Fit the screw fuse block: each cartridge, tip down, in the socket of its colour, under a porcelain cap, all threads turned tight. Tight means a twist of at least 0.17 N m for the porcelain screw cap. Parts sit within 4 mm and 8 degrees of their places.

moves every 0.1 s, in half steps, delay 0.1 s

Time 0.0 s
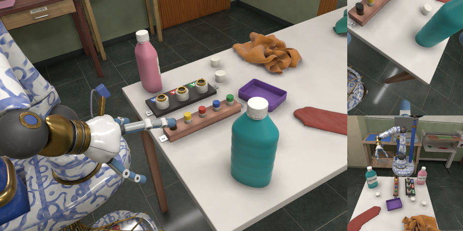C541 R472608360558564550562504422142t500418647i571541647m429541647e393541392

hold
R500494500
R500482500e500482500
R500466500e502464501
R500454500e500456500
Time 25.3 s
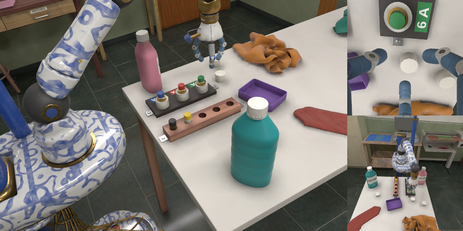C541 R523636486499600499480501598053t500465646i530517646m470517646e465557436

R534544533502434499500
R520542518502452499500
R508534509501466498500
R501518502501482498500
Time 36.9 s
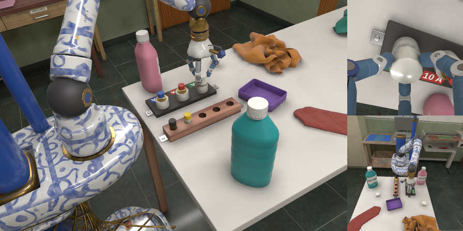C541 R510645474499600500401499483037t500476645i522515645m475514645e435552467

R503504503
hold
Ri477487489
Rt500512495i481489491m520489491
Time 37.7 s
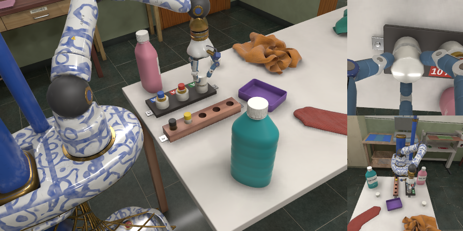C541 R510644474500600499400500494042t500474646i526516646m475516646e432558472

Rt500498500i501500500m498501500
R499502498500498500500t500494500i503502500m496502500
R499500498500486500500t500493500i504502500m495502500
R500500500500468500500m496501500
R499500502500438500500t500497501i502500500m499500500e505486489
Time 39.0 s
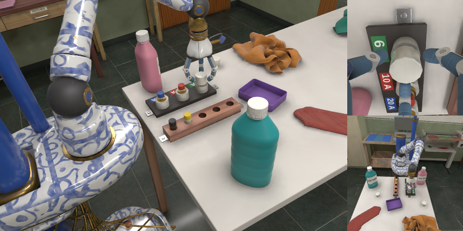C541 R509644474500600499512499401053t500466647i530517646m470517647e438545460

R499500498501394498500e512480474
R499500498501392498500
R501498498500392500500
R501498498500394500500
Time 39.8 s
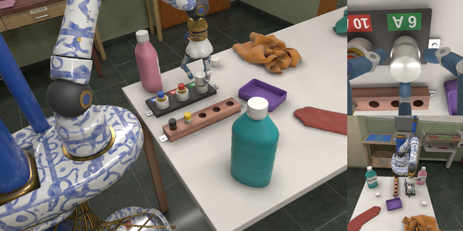C541 R509644474500600499599500513053t500466647i530517646m470517647e446538448

R501500498500394500500
R502500501500392500500
R502498499500392500500
R502498499500394500500
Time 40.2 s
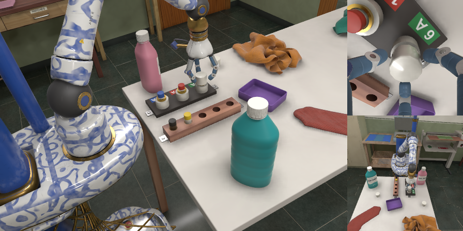C541 R510644473500600499560500580053t500466647i530517646m470517647e449536443

R500500500500394500500
R502500501500392500500
R502500501500394500500
R502498501500394500500e513498485
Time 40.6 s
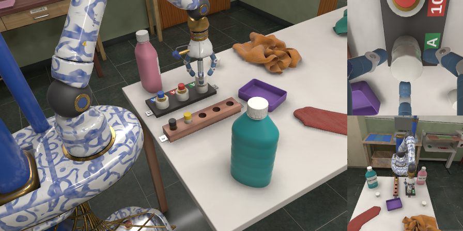C541 R510645474500600499486501599053t500466647i530517646m470517647e453535438

R500500500500392500500
R500500500500394500500
R500500500500396500500
R499498502500412500500
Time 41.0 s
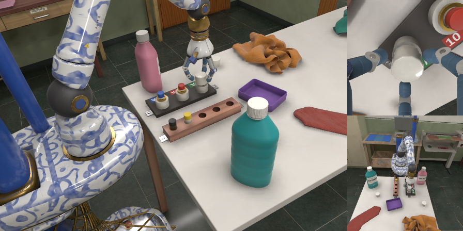C541 R510645474500600499420501560053t500466647i530517646m470517647e456535435

R499498502500434500500
R500500500500460500500
R500500500500480500500
R500500500500492500500
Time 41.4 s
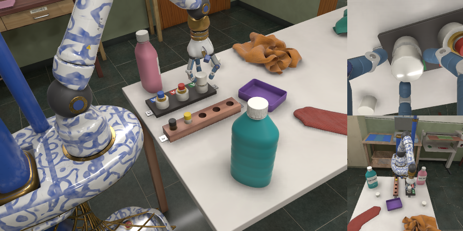C541 R510644474500600499405501530053t500466647i530517646m470517647e458535433

hold
hold
R498502499t500505500i496498500m505497500
R497502497
R497502497t500505500i496498500m505497500
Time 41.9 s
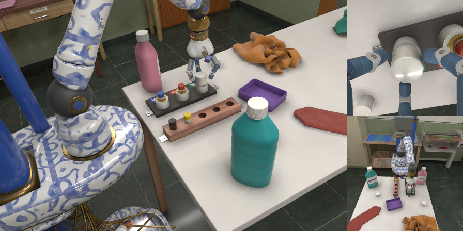C541 R510645474500600499404501529047t500469647i528516646m473515647e458535433

Rt500505500i496498500m505497499
Ri496498500m501500499
R500500500500502500500i496498500
R500500500500516500500t500503499i497498499m506497498
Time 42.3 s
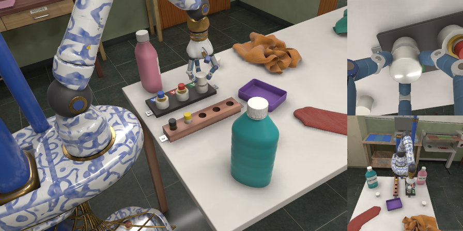C541 R510645474500600499404501529040t500473647i524514647m474515647e458535433

R498500499500534500500t500506497i493496497m511493496
R500500500500566500500t500507497i492495496m512493496
R500500500500592500500i492496497e484500520
R500500500500606500500t500507498i491496497
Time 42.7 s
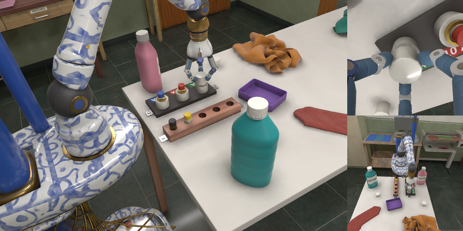C541 R510645474500600499426501568038t500474646i524513646m477514646e456535435

R500500500500608500500t500508497i489496496m511492495
R500500500500608500500t500509497i488495496m512491495
R500500500500608500500t500510496i487495495m513491494
R500500500500610500500m513491495e481504523
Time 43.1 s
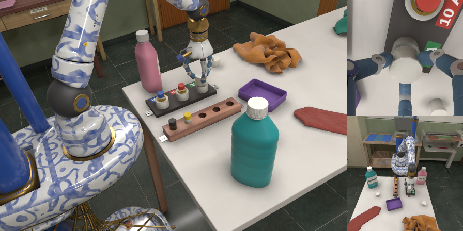C541 R510645474500600499497501600037t500474646i524513646m477513646e453535439

R500500500500608500500
R500500500500606500500
R500500500500608500500
R502500501500608500500
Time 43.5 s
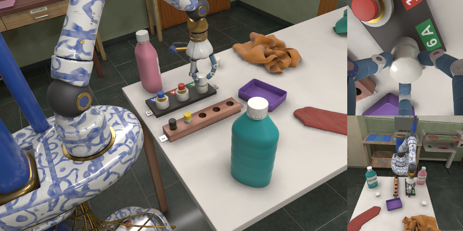C541 R509645474500600499569500572037t500474646i524513646m477513646e449537444

R502500501500606500500e481510528
R502500501500608500500
R502500501500610500500
R502502499500608500500
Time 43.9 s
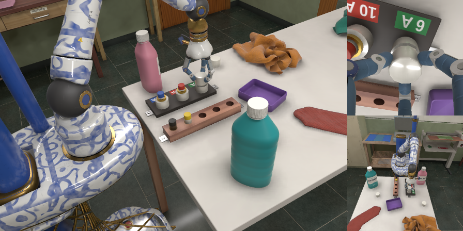C541 R509645474500600499600500501037t500473646i524513646m477513646e445539450

R501502498500606500500
R501500498500608500500e481516530
R502500499500608500500
R502502499500608500500
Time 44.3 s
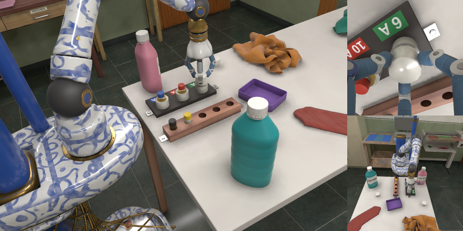C541 R509645474500600499571499429037t500473646i523513646m477512646e442542455

R501502498500608500500
R501502498500608500500e478524531
R501502498500608500500
R501502498500608500500
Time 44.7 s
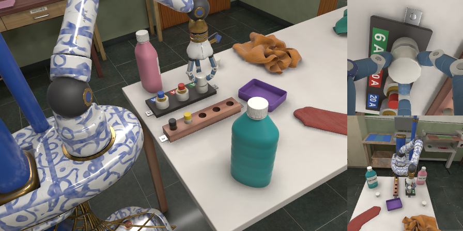C541 R509646474500600499500499400037t500473646i523513646m476512646e438547462

R501502498500608500500
R501502498500608500500e482530532
R501502498500608500500
R501502498498608499500
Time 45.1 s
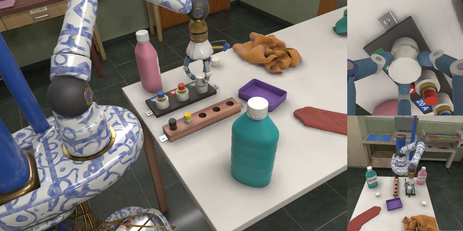C541 R509646474500600500428500430037t500473646i523513645m476512646e434552468

R501502496498606499500
R501502498500594500500
R501502496499578502500e484560539
R501502496499554502500e480590555
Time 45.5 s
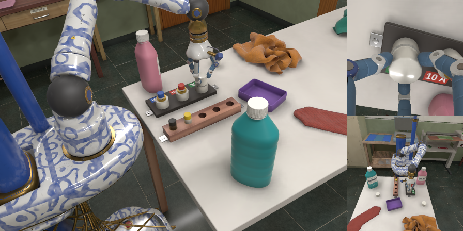C541 R509646474500600500400500493037t500474646i522514645m475512647e431561474

R501502496498530499500i490494496m515492494e482600553
R501502496500518500500e488608547
R507502490500518500500e505652545
R504502493500514500500e523698534
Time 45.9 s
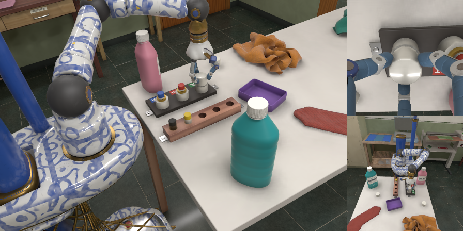C541 R509646474500600500401500512037t500475646i522515646m475513647e429585484

R501502498e525656516
Re512568501
R501498498500500500500
Rt500508497i491492495
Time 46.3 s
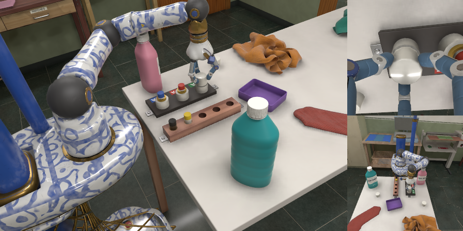C541 R509645474501600500401501515037t500475646i522515646m475513647e431602486

Rm516491493
hold
hold
R502498499499492502500t500507497i492493496m514493494e498484499
R503498497499484502500t500503499i496497499m506497498e501470498
